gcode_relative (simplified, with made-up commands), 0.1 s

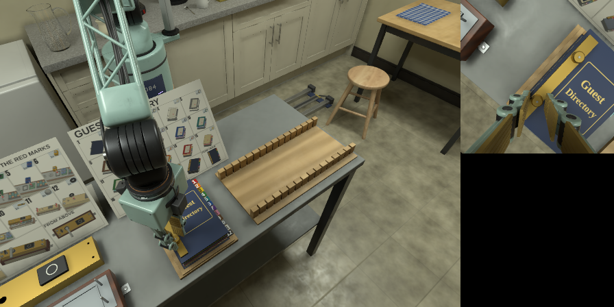R 953 -273 946, 0 0 -100, -57 82 0, 29. Base. Camera 1310 -313 1618, -56 36 -74, 57 82 -4

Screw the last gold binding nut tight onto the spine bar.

G91 G1 X0.0 Y0.0 Z0.0 A0.0 B0.0 C8.4 S28.8
